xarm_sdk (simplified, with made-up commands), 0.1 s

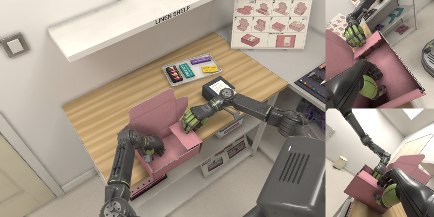R 542 -117 849, 4 67 -74, 3 74 68, 27, tips 15 28 123, 20 69 125, 4 71 125, -12 68 121, -28 66 110. L 553 64 800, -1 6 -100, -1 100 6, 25, tips 15 -28 124, 21 -69 126, 4 -66 125, -12 -67 122, -27 -69 109. Base. Camera 2 340 1846, 55 -33 -77, -57 -82 -6
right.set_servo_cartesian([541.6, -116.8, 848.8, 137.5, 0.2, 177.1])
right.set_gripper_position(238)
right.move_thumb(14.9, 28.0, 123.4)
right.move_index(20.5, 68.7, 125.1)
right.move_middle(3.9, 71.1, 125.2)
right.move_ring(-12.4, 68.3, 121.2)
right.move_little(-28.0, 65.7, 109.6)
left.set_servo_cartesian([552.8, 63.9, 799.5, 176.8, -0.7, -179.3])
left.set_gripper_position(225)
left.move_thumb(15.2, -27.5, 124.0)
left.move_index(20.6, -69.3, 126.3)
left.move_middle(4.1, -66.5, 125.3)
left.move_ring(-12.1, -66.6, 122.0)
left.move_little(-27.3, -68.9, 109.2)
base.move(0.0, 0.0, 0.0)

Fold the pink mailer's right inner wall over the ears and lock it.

right.set_servo_cartesian([541.8, -116.9, 846.4, 137.8, 0.1, 177.0])
right.set_gripper_position(107)
right.move_thumb(16.0, 30.7, 122.9)
right.move_index(20.5, 63.7, 124.1)
right.move_middle(4.0, 69.1, 124.9)
right.move_ring(-12.4, 68.9, 122.0)
right.move_little(-27.9, 66.4, 109.6)
left.set_servo_cartesian([551.8, 68.6, 789.8, 175.4, -0.7, -179.4])
left.set_gripper_position(209)
left.move_thumb(15.3, -27.6, 124.0)
left.move_index(20.6, -65.3, 125.3)
left.move_middle(4.1, -66.6, 125.2)
left.move_little(-27.4, -68.8, 109.2)
base.move(0.0, 0.1, 0.0)
